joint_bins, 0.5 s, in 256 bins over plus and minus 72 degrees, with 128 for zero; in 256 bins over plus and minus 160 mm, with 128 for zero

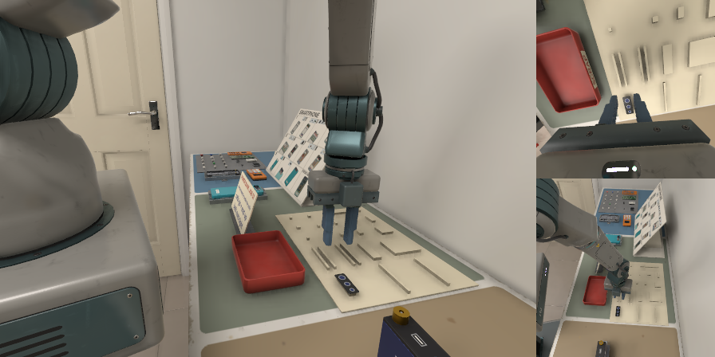R joints 25 44 27 121 -46 26 -30, 485 -17 77, 1 1 -100, 93 -38 0, 28. Torso joints 600. Base. Camera 148 -350 323, 48 83 -29, 87 -49 1

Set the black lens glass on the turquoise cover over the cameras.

134 131 125 129 121 124 116 65 127 128 128 128
